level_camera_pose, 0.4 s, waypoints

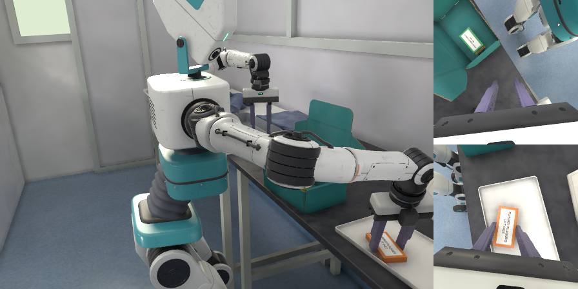R 395 554 778, 0 95 31, 100 0 1, 55. L 145 411 1319, 0 100 0, -100 0 9, 44. Base. Camera 575, -2 32 95, 100 5 0
R599638444500595531600500501055 L536603580500600500400500509044 B500500500

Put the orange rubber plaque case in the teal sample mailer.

R599632445499595531600500502045
